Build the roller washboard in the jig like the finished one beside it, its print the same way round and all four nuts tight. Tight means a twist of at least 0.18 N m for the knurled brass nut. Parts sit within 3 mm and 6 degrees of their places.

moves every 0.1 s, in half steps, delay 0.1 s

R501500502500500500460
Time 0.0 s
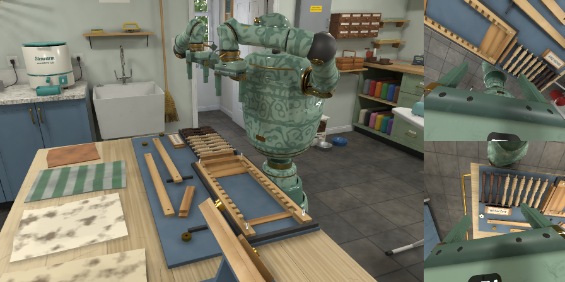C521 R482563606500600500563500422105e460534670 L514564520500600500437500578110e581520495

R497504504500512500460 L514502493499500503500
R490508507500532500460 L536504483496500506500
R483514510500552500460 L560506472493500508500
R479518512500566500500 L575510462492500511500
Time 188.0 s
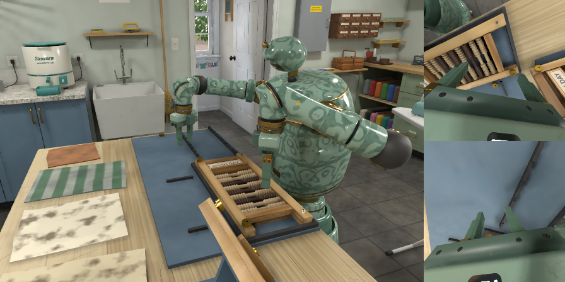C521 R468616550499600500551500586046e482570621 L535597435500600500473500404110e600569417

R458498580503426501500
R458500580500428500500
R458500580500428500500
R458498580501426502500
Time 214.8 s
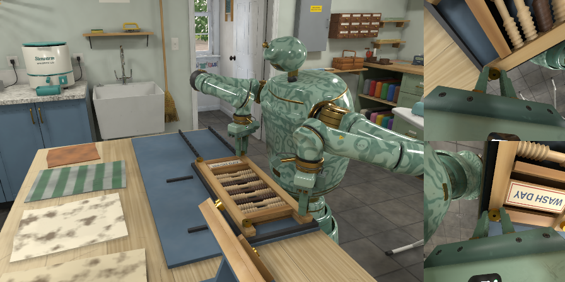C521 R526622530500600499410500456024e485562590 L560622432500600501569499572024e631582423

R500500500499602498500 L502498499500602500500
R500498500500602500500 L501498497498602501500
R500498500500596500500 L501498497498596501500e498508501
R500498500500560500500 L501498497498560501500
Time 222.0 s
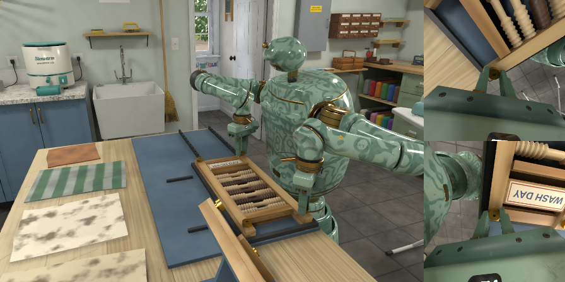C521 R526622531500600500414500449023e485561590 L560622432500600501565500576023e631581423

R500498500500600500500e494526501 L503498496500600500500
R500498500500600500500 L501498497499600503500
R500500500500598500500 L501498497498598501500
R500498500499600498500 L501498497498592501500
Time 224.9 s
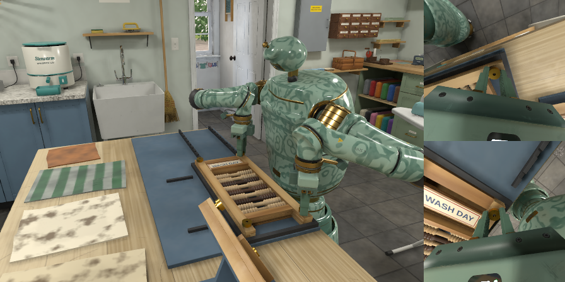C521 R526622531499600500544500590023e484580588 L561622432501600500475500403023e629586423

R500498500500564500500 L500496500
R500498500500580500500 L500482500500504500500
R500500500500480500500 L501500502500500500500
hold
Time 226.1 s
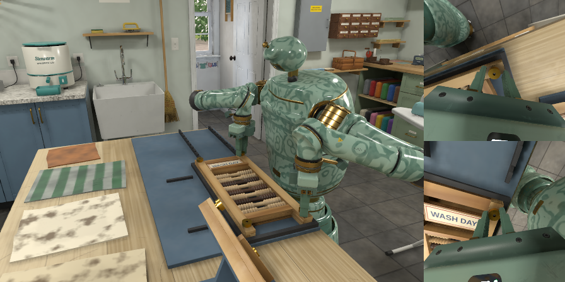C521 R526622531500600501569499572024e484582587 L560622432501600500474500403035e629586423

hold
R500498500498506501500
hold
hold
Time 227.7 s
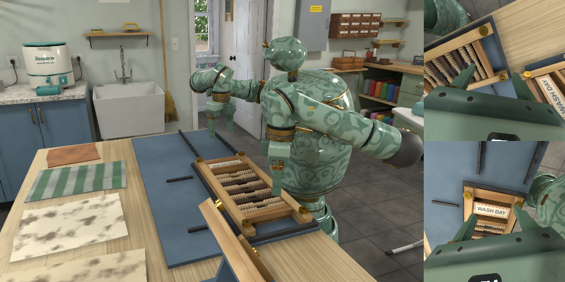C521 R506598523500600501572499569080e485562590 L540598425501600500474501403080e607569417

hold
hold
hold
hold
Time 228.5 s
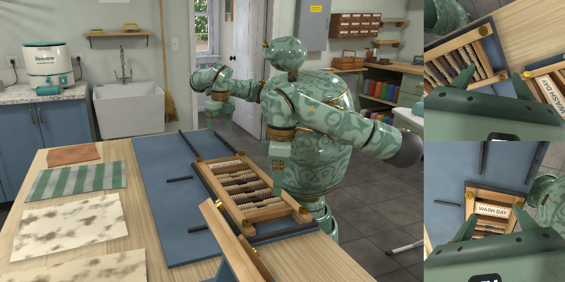C521 R506598524500600501572500569080e485562590 L540598425501600500474501403080e607569417

done
